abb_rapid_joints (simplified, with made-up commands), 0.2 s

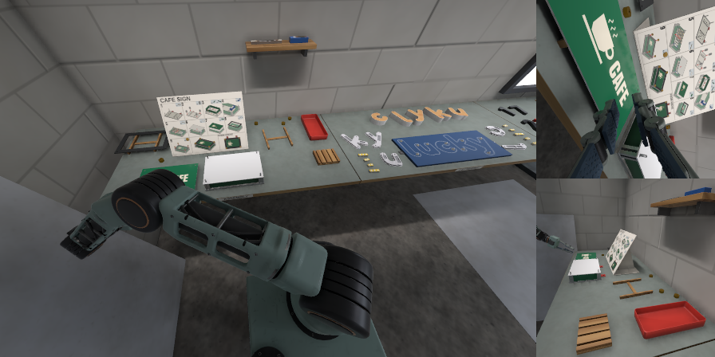R joints -58 73 24 63 -93 83 34, 487 516 91, 87 -27 -42, 43 0 90, 22. Torso joints 379. Base. Head -8 50. Camera -4 124 690, 63 -9 -77, -15 -99 0
MoveAbsJ [-57.9,72.6,23.6,63.4,-93.2,83.5,34.3], v10, fine, tool0;
g_MoveTo 22.0;
Set_torso [379.1];
Set_base [0.0,0.0,0.0];
Set_head [-8.5,50.4];

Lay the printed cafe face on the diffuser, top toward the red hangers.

MoveAbsJ [-59.0,74.7,23.3,60.2,-93.7,82.6,33.5], v100, fine, tool0;
Set_base [0.1,0.1,0.0];
